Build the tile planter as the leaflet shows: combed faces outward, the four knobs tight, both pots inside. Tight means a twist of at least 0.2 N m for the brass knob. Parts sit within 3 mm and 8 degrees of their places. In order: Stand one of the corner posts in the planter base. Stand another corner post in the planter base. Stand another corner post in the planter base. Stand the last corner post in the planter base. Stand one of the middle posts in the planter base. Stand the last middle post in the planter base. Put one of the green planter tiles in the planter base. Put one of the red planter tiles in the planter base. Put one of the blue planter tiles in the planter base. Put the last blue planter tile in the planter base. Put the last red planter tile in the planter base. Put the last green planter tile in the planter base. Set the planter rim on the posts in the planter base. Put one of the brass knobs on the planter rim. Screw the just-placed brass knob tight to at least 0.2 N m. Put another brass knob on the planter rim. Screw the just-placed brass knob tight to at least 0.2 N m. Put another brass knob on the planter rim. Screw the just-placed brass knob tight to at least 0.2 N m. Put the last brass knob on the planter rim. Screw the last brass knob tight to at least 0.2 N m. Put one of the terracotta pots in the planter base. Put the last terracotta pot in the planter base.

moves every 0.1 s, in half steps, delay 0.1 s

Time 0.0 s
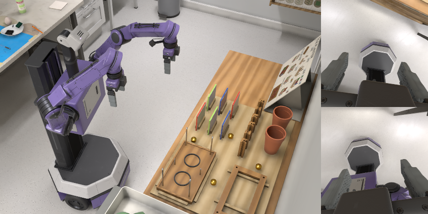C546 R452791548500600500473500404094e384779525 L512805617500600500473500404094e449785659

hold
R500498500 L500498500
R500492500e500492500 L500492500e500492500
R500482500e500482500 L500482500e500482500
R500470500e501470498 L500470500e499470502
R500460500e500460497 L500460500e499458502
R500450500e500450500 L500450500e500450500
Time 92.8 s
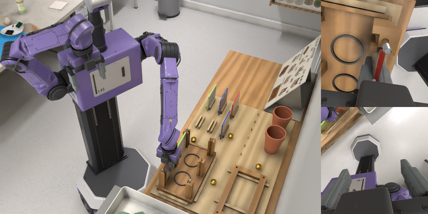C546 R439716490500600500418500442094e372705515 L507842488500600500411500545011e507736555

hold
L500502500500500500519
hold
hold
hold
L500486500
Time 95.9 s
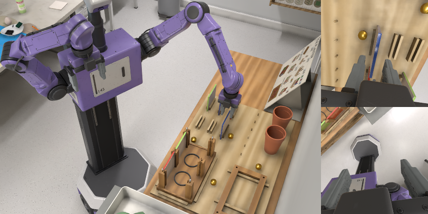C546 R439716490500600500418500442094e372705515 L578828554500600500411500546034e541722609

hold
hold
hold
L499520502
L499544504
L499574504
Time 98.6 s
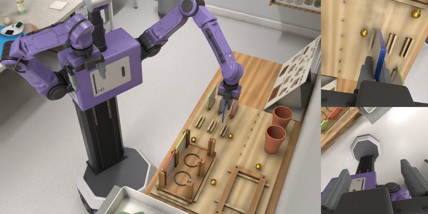C546 R439716490500600500418500442094e372705515 L576811551500600500408500539011e535715611

L403474363500432500500
L397482358500428500500
L397486355499428502500
L395486357499428502500
L397488355499428502500
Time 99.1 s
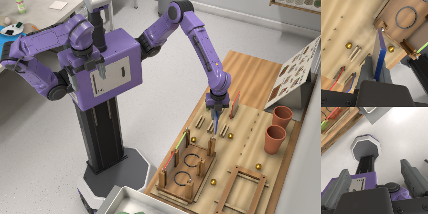C546 R439716489500600500418500442094e372705515 L559805528501600501400501500011e521711590

L395486354497426500500
L395486354497426500500
L395486354497426500500
L394486355499428502500e456568409
L394488355499428502500e479584415
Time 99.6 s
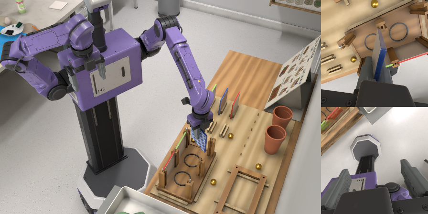C546 R439716489500600500418500442094e372705515 L537802497500600501415501447011e506717570

L400488363498432499500e495598421
L413492376498436499500e500610425
L436506405497450500500e497602438
L457524436497464500500e496584455
L478536467497480500500e500554474
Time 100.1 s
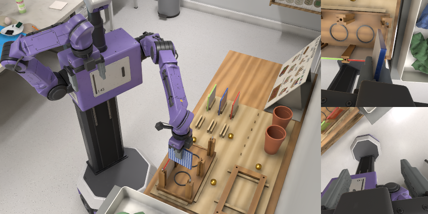C546 R439716489500600500418500442094e372705515 L518800473500600501444501417011e503736554

L491540485e505532488
L498540496e508516494
L501542498
L500540500
L500538500
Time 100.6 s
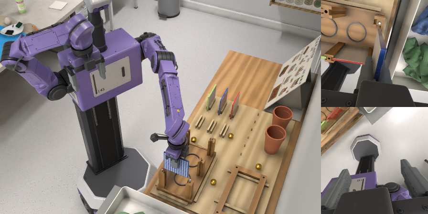C546 R439716490500600500418500442094e372705515 L514808467500600500454500411011e503744550

L500526500
hold
hold
hold
hold
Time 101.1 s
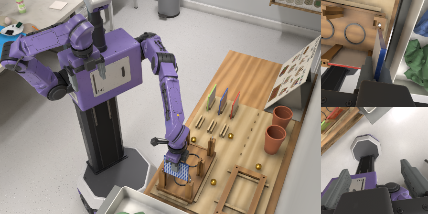C546 R439716490500600500418500442094e372705515 L514813467500600500454500411011e503745550

hold
L502500501
hold
L503506503
L502510501
L502512501
L500514500
L500514500
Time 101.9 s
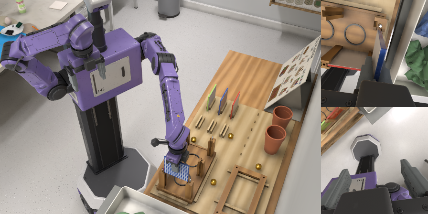C546 R439716490500600500418500442094e372705515 L515814468500600500454500411011e504745550

L499514502
L499510502
hold
L500502500
hold
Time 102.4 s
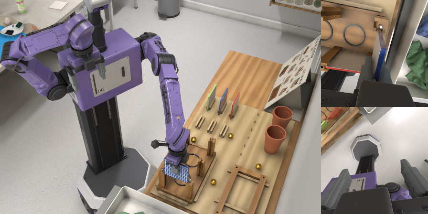C546 R439716490500600500418500442094e372705515 L515817468500600500454500411011e504746549

hold
hold
L500526500
L500554500
L500588500
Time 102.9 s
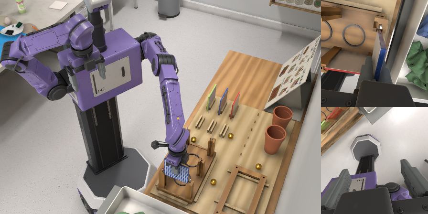C546 R439716490500600500418500442094e372705515 L515819467500600500454500411011e504747549

L500606500e515556489
L500604500e516560490
L500590500
L500564500
L499542502
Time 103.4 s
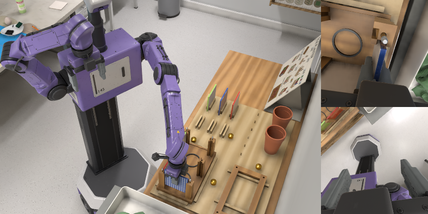C546 R439716489500600500418500442094e372705515 L515838467500600500454500411011e506757547

L499522502
hold
hold
hold
hold
L502500501500500500519
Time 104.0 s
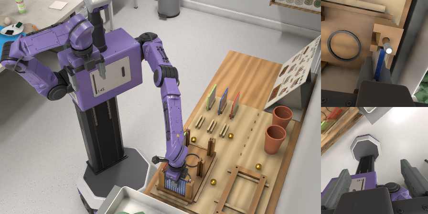C546 R439716490500600500418500442094e372705515 L514842467500600500454500411011e506760547

hold
hold
L500500500
L500486500
L500460500
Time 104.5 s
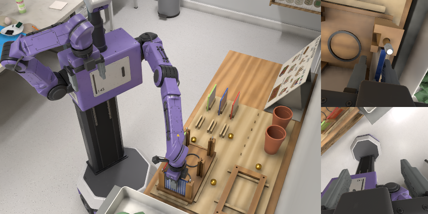C546 R439716490500600500418500442094e372705515 L515842468500600500454500411030e506760547

L500422500
L500384500
L505376512500496500500
L515390533500488500500
L531426567502478501504
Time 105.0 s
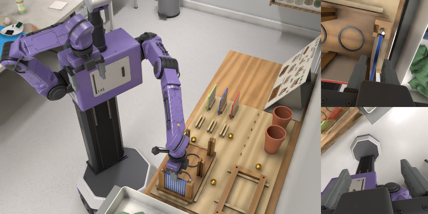C546 R439716490500600500418500442094e372705515 L515825468500600499455500411030e506751549

L550460603502464501500
L565484634502454501500e541382588
L575496655502446501500
L578502663502444501500
L580504667502442501500
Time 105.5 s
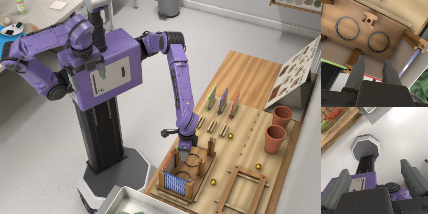C546 R439716490500600500418500442094e372705515 L527818490500600499480499402034e512728562

L580506667502442501500
L580506667502442501500
L578506666502442501500e518448595
L580506667502442501500e517456592
L578506666503442500500e514464590
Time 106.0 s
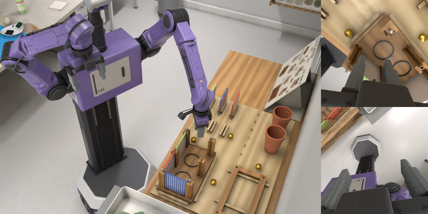C546 R439716490500600500418500442094e372705515 L543819522500600499519499402034e517713581

L580506664503442500500
L580506664503442500500
L580506664502442501500
L580506667500442500500
L580506667501442498500
